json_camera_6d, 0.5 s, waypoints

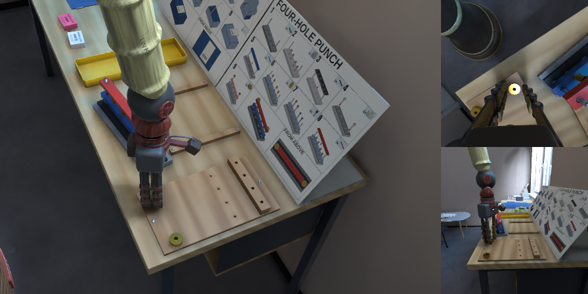R -145 95 1016, -9 65 76, 5 -75 65, 37. Camera 869, 9 -65 -76
{"arm": {"position": [-0.145, 0.095, 1.016], "rotation": [-0.995, -0.098, -0.036, 0.050, -0.754, 0.655], "gripper": 0.037}}

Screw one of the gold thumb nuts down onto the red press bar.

{"arm": {"position": [-0.144, 0.095, 1.016], "rotation": [-0.994, -0.104, -0.029, 0.060, -0.754, 0.654], "gripper": 0.016}}
